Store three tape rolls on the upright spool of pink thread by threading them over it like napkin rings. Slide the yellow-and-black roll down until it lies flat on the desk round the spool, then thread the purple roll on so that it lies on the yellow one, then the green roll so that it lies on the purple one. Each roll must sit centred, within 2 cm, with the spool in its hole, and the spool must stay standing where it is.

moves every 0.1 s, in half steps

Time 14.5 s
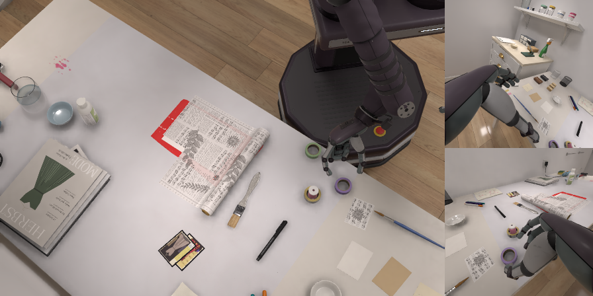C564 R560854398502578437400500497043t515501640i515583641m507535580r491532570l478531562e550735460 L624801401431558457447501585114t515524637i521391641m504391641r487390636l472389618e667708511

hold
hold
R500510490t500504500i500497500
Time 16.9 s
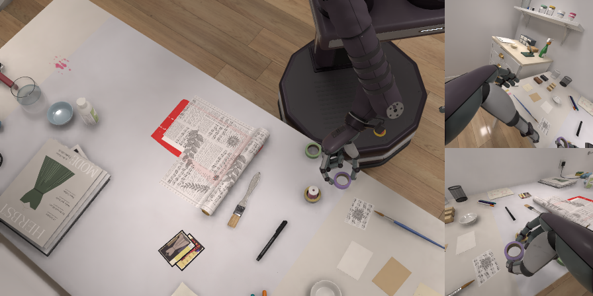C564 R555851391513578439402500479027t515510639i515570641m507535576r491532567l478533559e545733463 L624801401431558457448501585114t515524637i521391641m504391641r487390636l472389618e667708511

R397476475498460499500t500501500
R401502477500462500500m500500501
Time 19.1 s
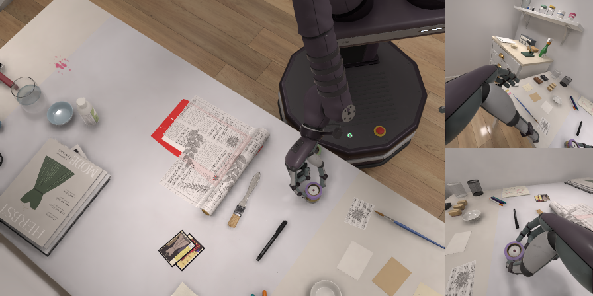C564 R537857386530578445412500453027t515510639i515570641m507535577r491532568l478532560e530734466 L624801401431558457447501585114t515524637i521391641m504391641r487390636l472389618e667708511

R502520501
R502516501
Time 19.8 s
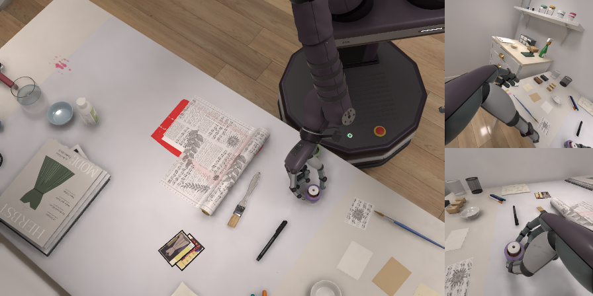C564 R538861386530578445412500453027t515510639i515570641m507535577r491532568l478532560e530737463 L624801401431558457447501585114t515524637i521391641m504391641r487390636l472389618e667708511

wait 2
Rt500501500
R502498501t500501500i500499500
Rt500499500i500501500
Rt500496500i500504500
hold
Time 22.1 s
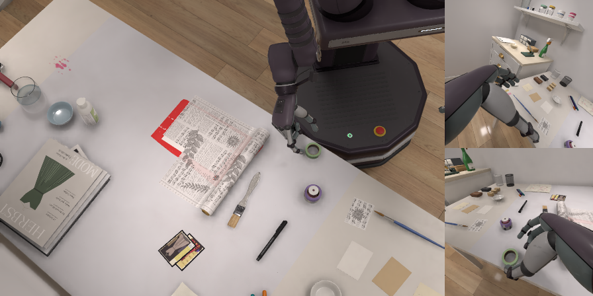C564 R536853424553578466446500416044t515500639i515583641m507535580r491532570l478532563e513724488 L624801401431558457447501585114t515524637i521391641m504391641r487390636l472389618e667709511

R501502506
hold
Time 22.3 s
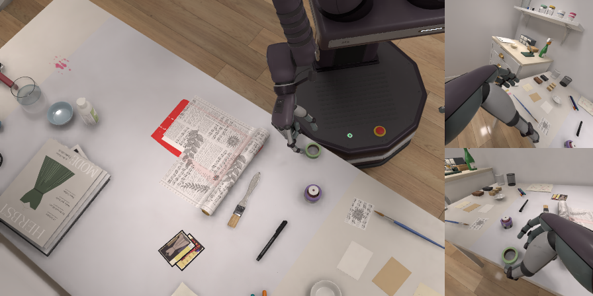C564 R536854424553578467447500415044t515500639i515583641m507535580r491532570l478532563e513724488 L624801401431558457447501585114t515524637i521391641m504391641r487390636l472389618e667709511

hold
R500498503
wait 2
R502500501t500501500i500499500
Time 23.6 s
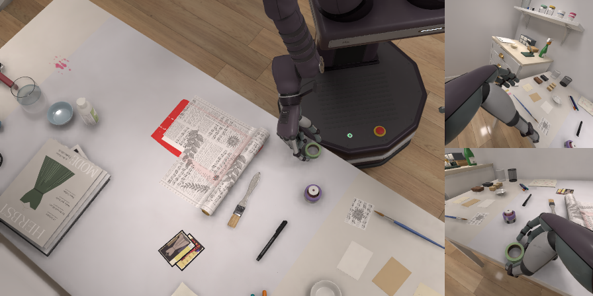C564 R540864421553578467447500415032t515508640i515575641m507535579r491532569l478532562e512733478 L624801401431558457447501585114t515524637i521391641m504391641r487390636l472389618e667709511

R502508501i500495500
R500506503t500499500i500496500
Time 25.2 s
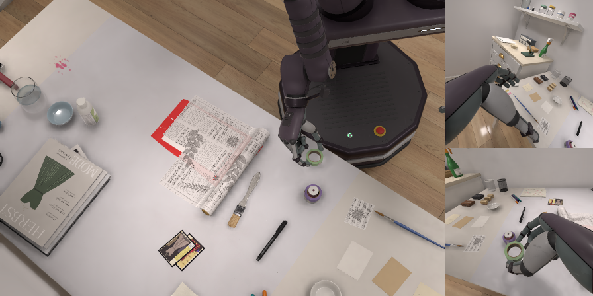C564 R539848408548577459434500425027t515510639i515570640m507535576r491532567l478532560e520723484 L624801401431558457447501585114t515524637i521391641m504391641r487390636l472389618e667709511

R497506391500526500500m500500501
R496516405500524500500t500501500r500500501
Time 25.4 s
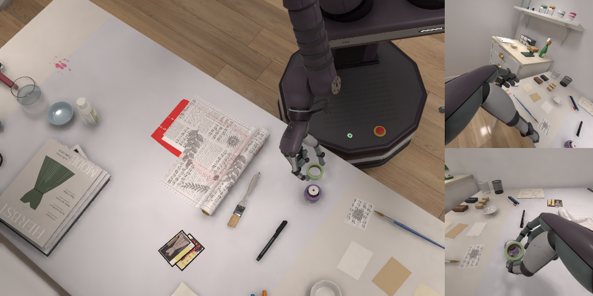C564 R538849395544577454427501431027t515510639i515570640m507535577r491532567l478532560e523725479 L624801401431558457447501585114t515524637i521391641m504391641r487390636l472389618e667709511

R497518433500520503500l500500501
R498516458500516503500
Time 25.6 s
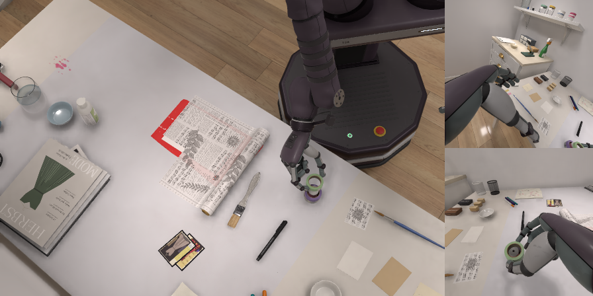C564 R538851389541578452423500436027t515510640i515570640m507535577r491532568l478532560e526728474 L624801401431558457447501585114t515524637i521391641m504391641r487390636l472389618e667708511

R500510477499510502500
R499506489500506500500
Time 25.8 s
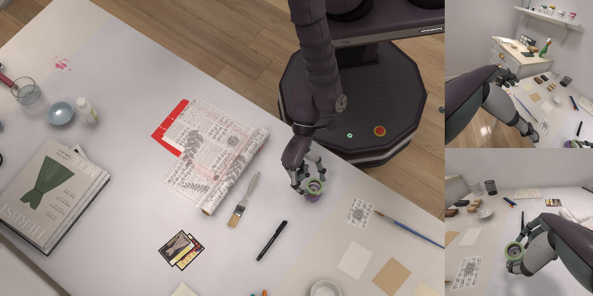C564 R538852387539578451422500438027t515510640i515570640m507535577r491532568l478532561e527729471 L624801401431558457447501585114t515524637i521391641m504391641r487390636l472389618e667708511

hold
R500498500
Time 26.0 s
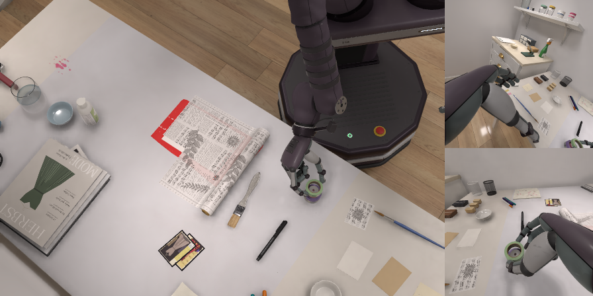C564 R537852386539578451421500439027t515510640i515570640m507535577r491532568l478532561e528730471 L624801401431558457447501585114t515524637i521391641m504391641r487390636l472389618e667708511

R502498501
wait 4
R500500503
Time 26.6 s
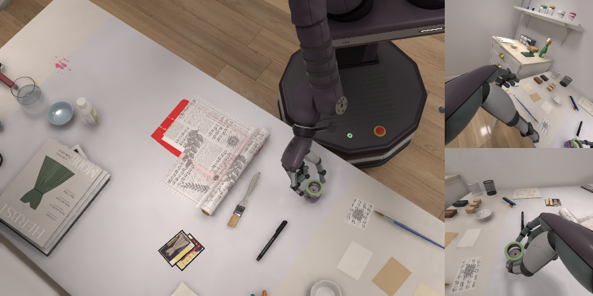C564 R537852386539578451421500439027t515510640i515570640m507535577r491532568l478532561e528730471 L624801401431558457447501585114t515524637i521391641m504391641r487390636l472389618e667708511

R499504502
R499508502
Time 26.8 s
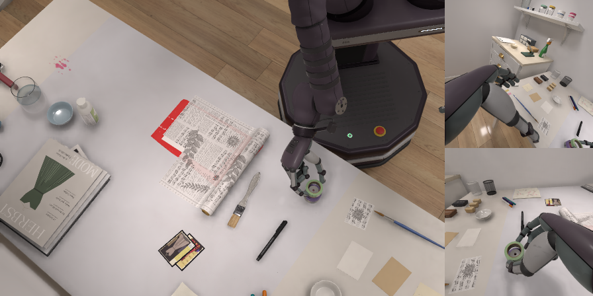C564 R537853386539578451421500439027t515510640i515570640m507535577r491532568l478532561e528730471 L624801401431558457447501585114t515524637i521391641m504391641r487390636l472389618e667708511

R500512500
R502516501
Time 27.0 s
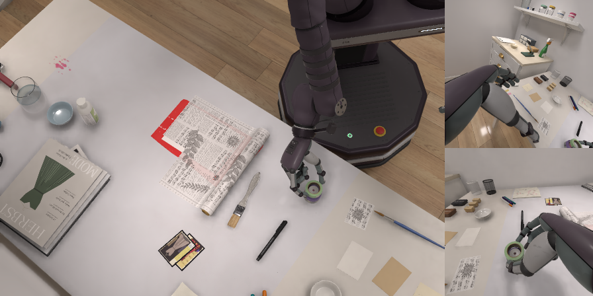C564 R537854386539578451421501439027t515510640i515570640m507535577r491532568l478532561e528731470 L624801401431558457447501585114t515524637i521391641m504391641r487390636l472389618e667708511

R502520501
R502518501
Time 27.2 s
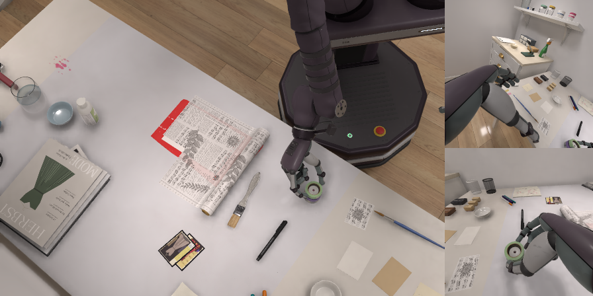C564 R537855386539578451421500439027t515510640i515570640m507535577r491532568l478532561e527732469 L624801401431558457447501585114t515524637i521391641m504391641r487390636l472389618e667708511

R500514503
R500508503
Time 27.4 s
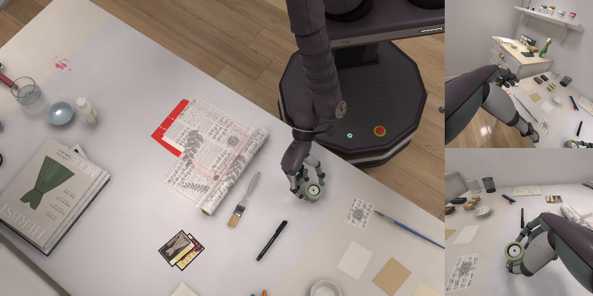C564 R537857386539578451421500439027t515510640i515570640m507535577r491532568l478532561e527733468 L624801401431558457447501585114t515524637i521391641m504391641r487390636l472389618e667708511

hold
hold
hold
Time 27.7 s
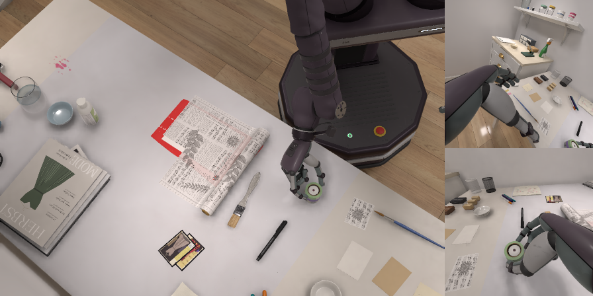C564 R537858386539578450421500439027t515510640i515570640m507535577r491532568l478532561e527734467 L624801401431558457447501585114t515524637i521391641m504391641r487390636l472389618e667708511

hold
Rt500501500i500499500
Rt500499500i500501500
Rt500496500i500503500
Ri500504500
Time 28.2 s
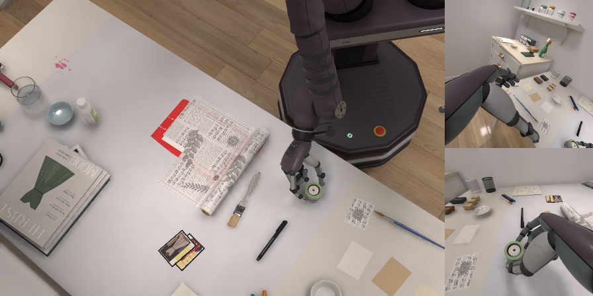C564 R537858386539578451421500439029t515508640i515571640m507535577r491532568l478532561e527734467 L624801401431558457447501585114t515524637i521391641m504391641r487390636l472389618e667708511

Rt500499500i500504500
R500494500t500496500i500508500m500500502r500500501l500500501
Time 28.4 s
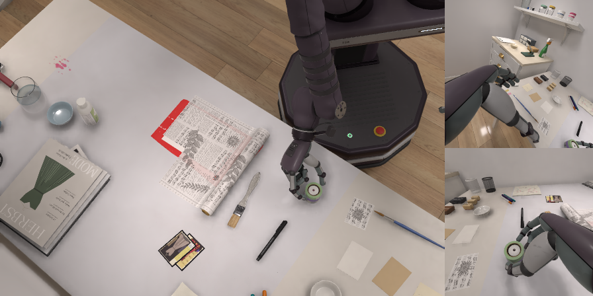C564 R537858386539578451421500439033t515507640i515574640m507535577r491532568l478532561e527734467 L624801401431558457447501585114t515524637i521391641m504391641r487390636l472389618e667708511

R499474502t500485500i500518500r500500502
R496450505m500500502l500500501
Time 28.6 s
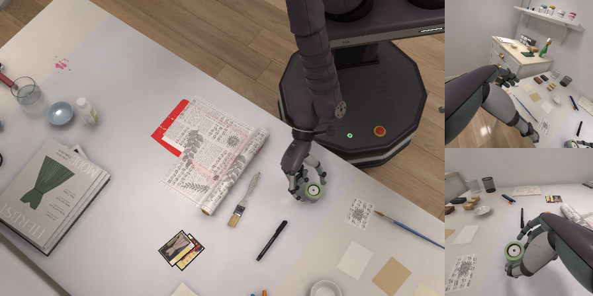C564 R537857386539578451421500439043t515500640i515583641m507535579r491532569l478532562e527733468 L624801401431558457447501585114t515524637i521391641m504391641r487390636l472389618e667708511

R483426515l500500501
R466414530t500498500
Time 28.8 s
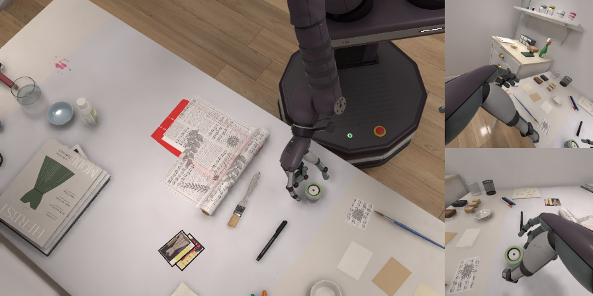C564 R536851387539578450421500439056t515492640i515591640m507535580r491532570l478532562e527729472 L624801401431558457447501585114t515524637i521391641m504391641r487390636l472389618e667708511

R443420546
R427434557
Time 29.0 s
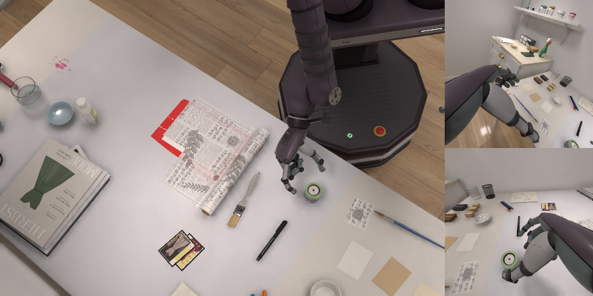C564 R532843390539578450421500439056t515492640i515592640m507535580r491532570l478532562e526723480 L624801401431558457448501585114t515524637i521391641m504391641r487390636l472389618e667708511

R428452555
R440464547
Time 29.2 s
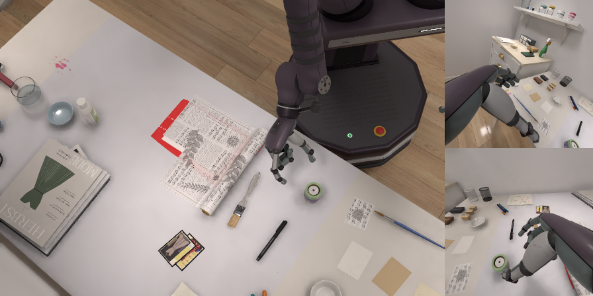C564 R525839395539578450421500439056t515492640i515592640m507535580r491532570l478532562e523720487 L624801401431558457448501585114t515524637i521391641m504391641r487390636l472389618e667708511

R464480530
R483490515
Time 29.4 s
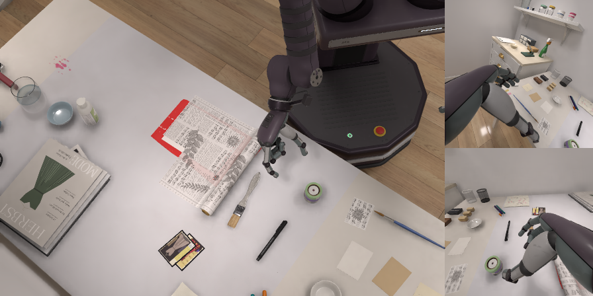C564 R521837399539578450421500439056t515492640i515592640m507535580r491532570l478532562e522718491 L624801401431558457447501585114t515524637i521391641m504391641r487390636l472389618e667709511

hold
hold
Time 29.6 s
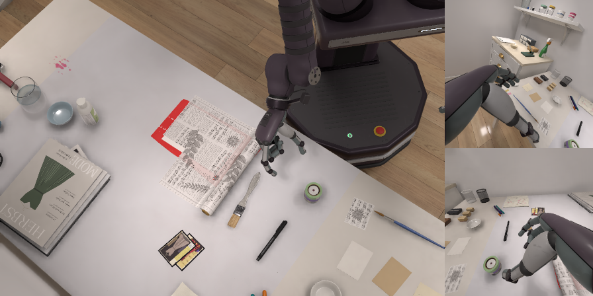C564 R520836399539578451421500439056t515492640i515592640m507535580r491532570l478532562e521718491 L624801401431558457447501585114t515524637i521391641m504391641r487390636l472389618e667709511

hold
hold
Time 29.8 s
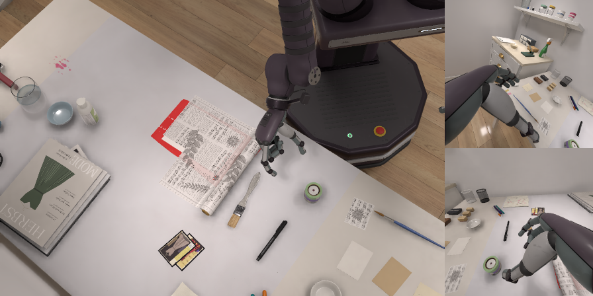C564 R520836399539578451421500439056t515492640i515592640m507535580r491532570l478532562e521718491 L624801401431558457447501585114t515524637i521391641m504391641r487390636l472389618e667709511

hold
hold
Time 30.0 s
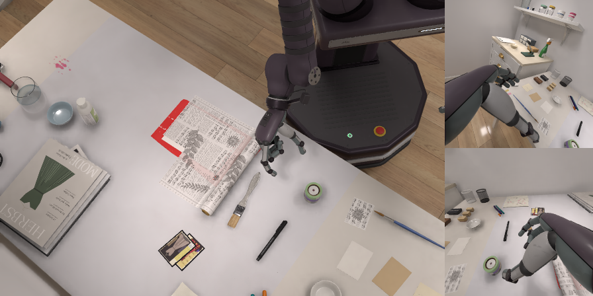C564 R520836399539578451421500439056t515492640i515592640m507535580r491532570l478532562e521718491 L624801401431558457447501585114t515524637i521391641m504391641r487390636l472389618e667709511

hold
R500498503
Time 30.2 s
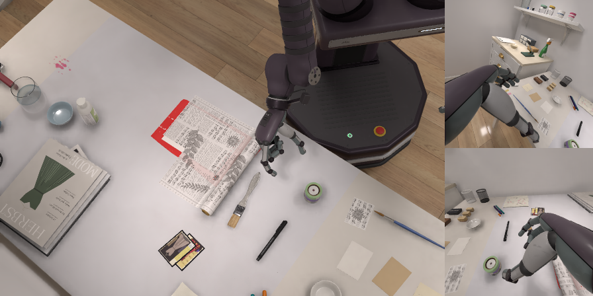C564 R520836399539578451421500439056t515492640i515592640m507535580r491532570l478532562e521718491 L624801401431558457447501585114t515524637i521391641m504391641r487390636l472389618e667709511

done
